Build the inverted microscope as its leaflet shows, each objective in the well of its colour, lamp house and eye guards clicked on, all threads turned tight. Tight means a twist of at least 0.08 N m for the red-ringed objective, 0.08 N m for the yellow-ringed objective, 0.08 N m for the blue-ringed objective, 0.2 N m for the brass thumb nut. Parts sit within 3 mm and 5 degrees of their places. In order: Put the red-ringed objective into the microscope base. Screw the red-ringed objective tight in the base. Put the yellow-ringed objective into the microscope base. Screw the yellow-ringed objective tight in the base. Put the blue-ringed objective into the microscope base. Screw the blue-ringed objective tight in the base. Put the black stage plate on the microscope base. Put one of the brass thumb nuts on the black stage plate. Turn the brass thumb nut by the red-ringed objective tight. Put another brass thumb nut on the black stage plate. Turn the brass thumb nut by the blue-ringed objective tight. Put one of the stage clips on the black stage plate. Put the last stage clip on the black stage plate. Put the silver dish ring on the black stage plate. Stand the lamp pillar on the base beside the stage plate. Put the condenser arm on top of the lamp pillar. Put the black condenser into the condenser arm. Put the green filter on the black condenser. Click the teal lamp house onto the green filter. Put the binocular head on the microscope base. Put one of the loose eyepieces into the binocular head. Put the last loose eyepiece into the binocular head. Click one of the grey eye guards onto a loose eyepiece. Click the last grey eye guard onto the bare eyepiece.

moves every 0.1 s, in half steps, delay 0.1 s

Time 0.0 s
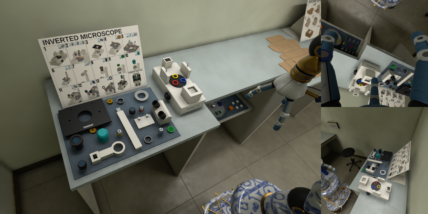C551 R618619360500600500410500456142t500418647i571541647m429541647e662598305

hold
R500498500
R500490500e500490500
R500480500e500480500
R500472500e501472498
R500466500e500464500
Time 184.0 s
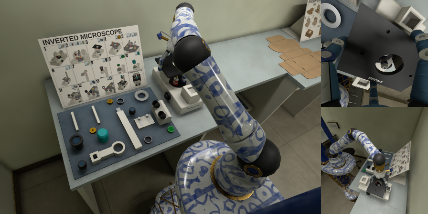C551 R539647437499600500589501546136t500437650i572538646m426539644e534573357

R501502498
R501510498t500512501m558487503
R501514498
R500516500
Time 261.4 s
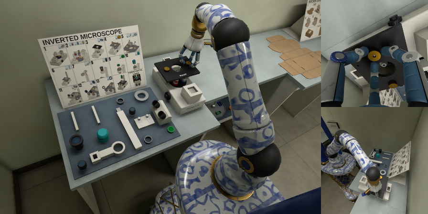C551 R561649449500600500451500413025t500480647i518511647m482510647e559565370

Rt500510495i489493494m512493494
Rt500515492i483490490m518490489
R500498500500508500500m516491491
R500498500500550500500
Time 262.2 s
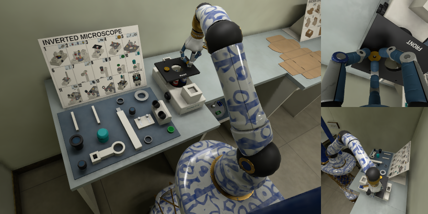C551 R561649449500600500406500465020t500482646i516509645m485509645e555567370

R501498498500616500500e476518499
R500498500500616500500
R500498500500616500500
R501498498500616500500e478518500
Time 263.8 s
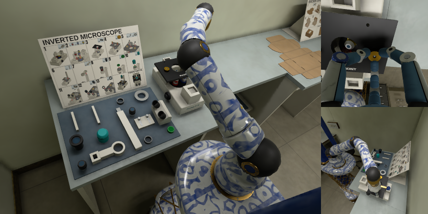C551 R561649448500600500599500483020t500482646i516509645m485509645e538584370

R500498500500614500500e490520502
R500498500501614498500
R500498500501616498500
R500498500500616500500e494518504
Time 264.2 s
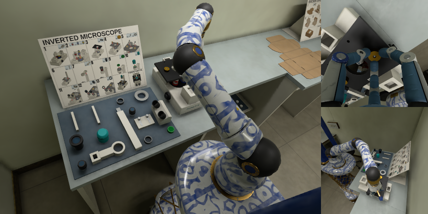C551 R561649448501600500549500413020t500482646i515509645m484508645e537588370

R500498500500608500500
R500498500500566500500
R502498501500522500500
hold
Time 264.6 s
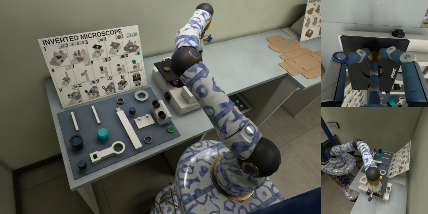C551 R561649449500600500500500400020t500482646i516509645m485508645e536590371

hold
Rt500510495i488493494m512492493
Rt500503498i496498498m504497498
Rt500499500i501500500m499500500
Rt500499500i501501500m499500500
Rt500498500i502501500m499501500
Rt500498500i502501500m498501500
Rt500497500i502501500
Ri501500500
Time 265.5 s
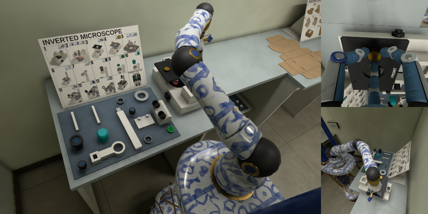C551 R561649449501600500500500400027t500478646i519511645m481510646e536590371

Rm498501500
Rt500498500i501500500
R499498497500492500500i502501501
R501496498500452500500m498501500e501494498
R500494500500408500500t500499501i502501501
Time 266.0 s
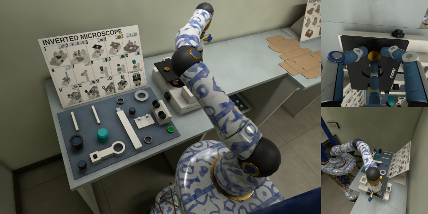C551 R561649448501600500516500401031t500476646i520512646m479511646e536589371

R500496500500388500500e507484499
R500496500500384500500
R500496500500384500500e507484499
R500500500500386500500
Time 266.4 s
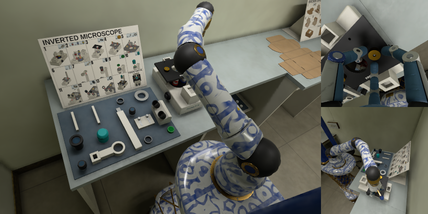C551 R561648448501600500586499449033t500475647i521512646m478512646e538585370

R500500500500386500500i501500500
R501498498500384500500e508482497
R502498501500384500500
R500500500500384500500
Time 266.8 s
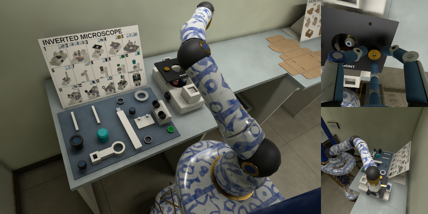C551 R561648448501600500597499524033t500475647i522512646m478512646e539582370

R500500500499386502500e513482500
R501500498498386499500
R500500500500384500500
R500498500500384500500e516480499
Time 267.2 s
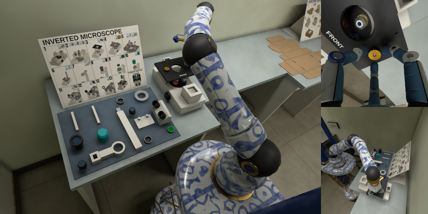C551 R561648448500600500532500595034t500475647i522512646m478512646e543576369

R500498500500386500500
R498500499500386500500
R500500500500384500500e517484502
R502498501500384500500
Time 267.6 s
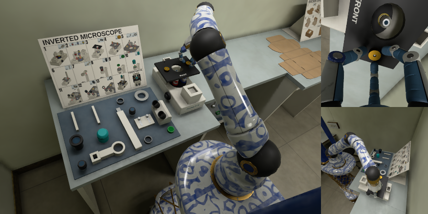C551 R561648448500600500447500585034t500475647i522512646m478512646e547572369

R500498500500386500500
R500498500500386500500e520484501
R500498500500384500500
R500500500498384499500
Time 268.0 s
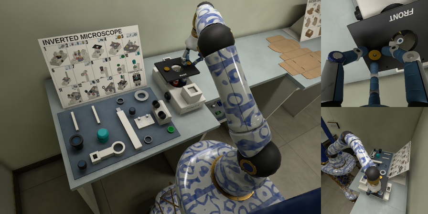C551 R561648449500600500401500513034t500475647i522512646m478512646e552568369

R500500500500386500500e521488503
R500502500500386500500
R501504498500384500500
R502504501500392500500e519490502
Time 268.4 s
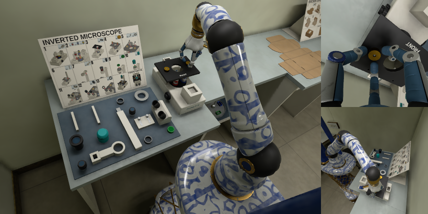C551 R561649449501600500428500431034t500475647i522512646m478512646e557565370

R500502500500434500500
hold
hold
hold
